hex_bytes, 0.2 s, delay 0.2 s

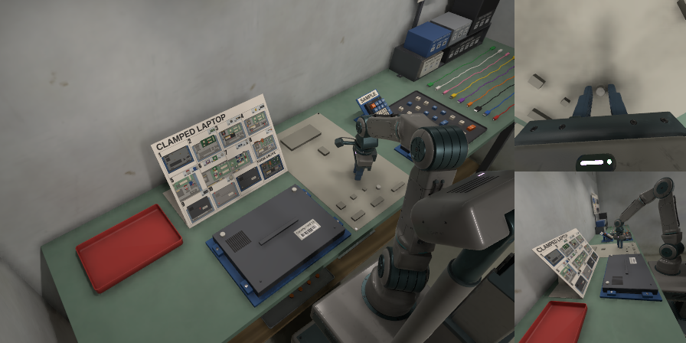R 345 970 891, 0 100 0, 5 0 100, 25. Base. Camera 986, -1 73 68, 100 2 0

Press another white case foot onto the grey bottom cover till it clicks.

801800805800800800FEE800800800
